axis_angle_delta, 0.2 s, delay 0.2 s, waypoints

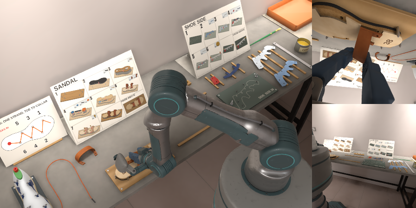R 358 409 86, 71 29 -64, -32 94 9, 27. Base. Camera -464 573 1354, 63 -20 -75, -31 -95 0

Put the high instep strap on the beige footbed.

position: -0.4 0.3 -0.3; rotation: -0.50 -0.87 0.01 5.2; gripper: 0.0
base: 0.0 0.0 0.0
